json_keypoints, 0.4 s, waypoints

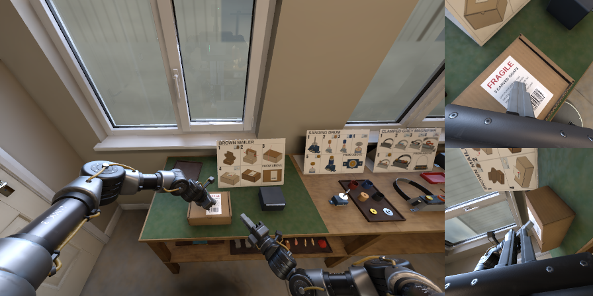R 460 -104 146, 84 54 -12, -14 0 -99, 8. L 571 32 100, 26 -42 -87, -86 -51 0, 0. Base. Camera 135 -2 833, 76 -2 -65, -2 -100 0
{"right": {"points": [360.0, -168.8, 159.8, 462.2, -104.3, 159.8, 458.3, -104.3, 131.8]}, "left": {"points": [539.8, 82.9, 204.1, 561.9, 26.9, 99.8, 579.1, 37.1, 99.9]}, "base": [0.0, 0.0, 0.000]}

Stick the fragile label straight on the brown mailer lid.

{"right": {"points": [360.2, -168.6, 160.0, 462.4, -104.1, 160.4, 458.4, -104.2, 131.5]}, "left": {"points": [507.3, 82.6, 210.9, 529.2, 26.5, 106.5, 546.4, 36.8, 106.6]}}
